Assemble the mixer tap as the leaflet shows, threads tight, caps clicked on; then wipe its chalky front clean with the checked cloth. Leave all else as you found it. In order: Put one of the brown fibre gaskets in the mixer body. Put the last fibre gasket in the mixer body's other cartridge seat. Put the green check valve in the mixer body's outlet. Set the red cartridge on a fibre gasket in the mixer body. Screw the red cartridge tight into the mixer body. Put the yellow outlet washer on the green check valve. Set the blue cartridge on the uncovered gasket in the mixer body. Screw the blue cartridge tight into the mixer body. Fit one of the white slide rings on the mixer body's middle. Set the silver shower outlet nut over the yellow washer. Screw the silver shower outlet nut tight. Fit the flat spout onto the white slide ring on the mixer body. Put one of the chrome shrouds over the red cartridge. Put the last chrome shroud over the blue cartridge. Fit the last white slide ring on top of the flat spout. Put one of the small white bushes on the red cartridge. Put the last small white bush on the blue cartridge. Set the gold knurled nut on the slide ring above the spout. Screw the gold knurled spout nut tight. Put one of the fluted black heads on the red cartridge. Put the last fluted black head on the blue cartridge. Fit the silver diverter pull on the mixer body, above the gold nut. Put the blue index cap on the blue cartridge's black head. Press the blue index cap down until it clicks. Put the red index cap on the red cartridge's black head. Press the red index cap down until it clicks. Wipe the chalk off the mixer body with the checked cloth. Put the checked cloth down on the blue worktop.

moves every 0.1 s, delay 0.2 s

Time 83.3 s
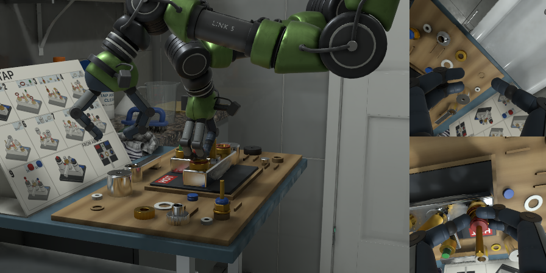C512 R497573546500600500461500408015t500481628i512506626m488520631e568497562 L459553498500600500406500466038t500528629i512473631m488473631e558510482

R497500502500428501500t500495500i500515503
R498499502500425501500t500495501i500518505m500501500
R499499502501424501500i500519505
R501498502501425501500t500500501i500507502
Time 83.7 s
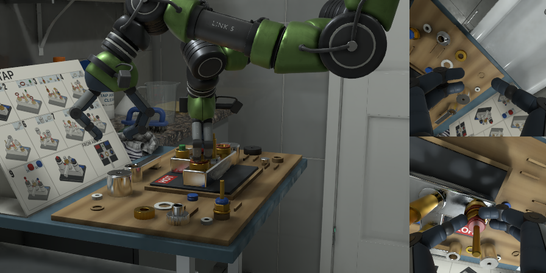C512 R497574546500600499517499401025t500476628i512512626m488524631e577502564 L459553498500600500406500466038t500528629i512473631m488473631e558510482

R502498501501425502500t500503500i500497501m500497500
R502498501500428502500t500511500i500488500m500495500
R501498501499431502500t500505500m500495500
R499498502499447502500t500499500i500495500m500495500
